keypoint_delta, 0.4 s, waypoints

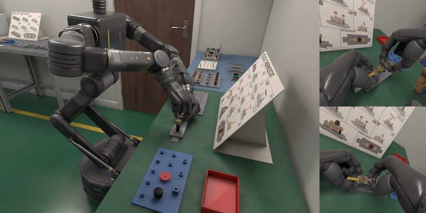R 86 422 671, 1 100 0, 80 -1 -60, 12, tips 9 32 124, 24 57 124, 6 61 125, -10 43 56, -22 42 51. L 98 457 699, -55 47 -69, -78 0 62, 6, tips 15 -32 124, 16 -61 125, 7 -44 66, -10 -42 58, -22 -41 53. Base. Camera 491, 1 50 87, 100 -1 0

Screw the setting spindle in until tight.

R500485500490499508508499494t504495501i500508500m500504500r500499503l500500502 L500500500505500497496500504t501494499i500504499m500500500r500500500l500500500 B500500500
